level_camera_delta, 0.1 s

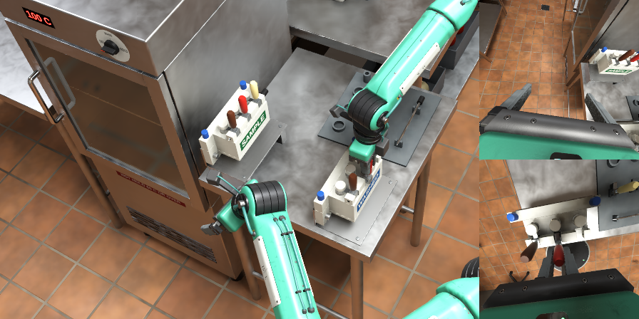R 116 1360 953, 0 100 0, 53 0 85, 20. L -215 1232 776, -49 77 42, 65 0 76, 110. Camera 2398, -12 80 59, 99 15 0

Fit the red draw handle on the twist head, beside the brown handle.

R494505504501500499480 L501500502500500500500
